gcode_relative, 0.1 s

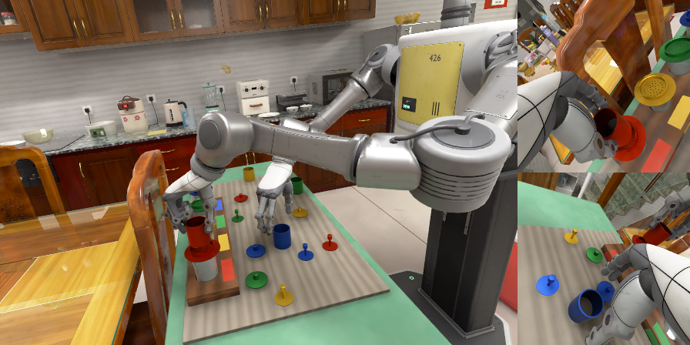R 592 79 91, 0 0 -100, 77 63 0, 92, tips 10 -3 134, 25 105 136, 7 105 135, -11 43 71. L 797 165 169, 0 0 -100, -89 46 0, 41, tips 14 -21 134, 26 -80 136, 7 -78 135, -11 -46 60. Base. Camera 732 712 485, -14 -92 -37, -97 20 -11

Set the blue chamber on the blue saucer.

T1 G91 G1 X0.0 Y0.0 Z0.0 A0.0 B0.0 C0.0 S92.1
T2 G91 G1 X0.0 Y0.0 Z0.0 A0.0 B0.0 C0.0 S26.8
